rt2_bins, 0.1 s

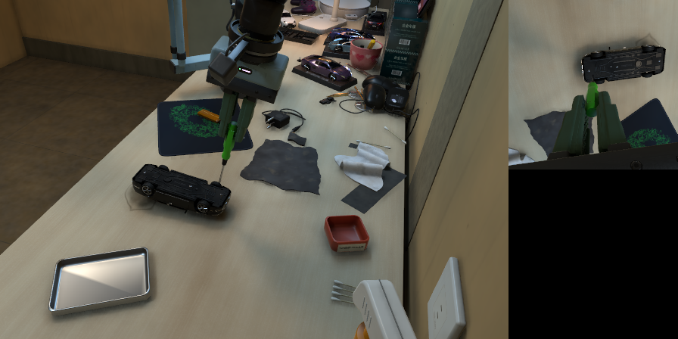R 434 -258 171, -15 -14 -98, -63 -75 20, 14. Camera 901 -485 484, -70 40 -60, 47 88 4

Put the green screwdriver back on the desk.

0 126 129 128 123 122 89 224
